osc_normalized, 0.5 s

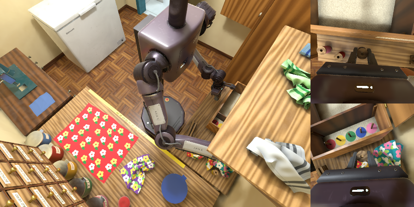R 566 -106 948, 13 45 -88, 96 -28 0, 29. L 377 150 923, 34 -1 -94, 0 -100 1, 29. Base. Camera 341 -485 1879, -28 31 -91, 79 62 -4

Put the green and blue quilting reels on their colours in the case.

[0.005, 0.038, 0.282, 0.004, 0.009, -0.494, 0.54, -0.003, 0.011, 0.345, 0.000, 0.000, 0.000, 0.54, 0.000, 0.000, 0.000]
